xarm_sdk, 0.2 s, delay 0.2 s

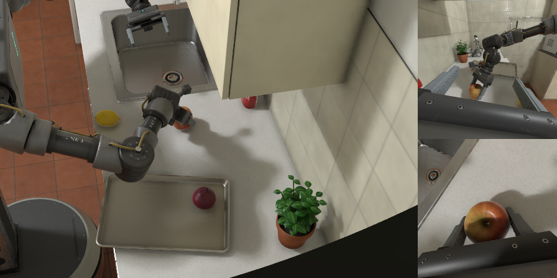R 628 -37 31, 43 38 -82, 66 -75 0, 73. L 554 148 245, 3 -100 -7, -97 -1 -24, 110. Camera 323 -1358 1510, 19 62 -76, 97 -24 5
right.set_servo_cartesian([627.9, -36.8, 30.9, 179.7, -34.8, 41.8])
right.set_gripper_position(566)
left.set_servo_cartesian([554.5, 147.6, 245.0, -106.1, -75.5, -162.7])
left.set_gripper_position(850)

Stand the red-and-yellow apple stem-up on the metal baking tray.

right.set_servo_cartesian([623.9, -45.9, 84.2, 179.7, -34.8, 41.8])
right.set_gripper_position(512)
left.set_servo_cartesian([554.0, 147.5, 245.3, -106.1, -75.5, -162.7])
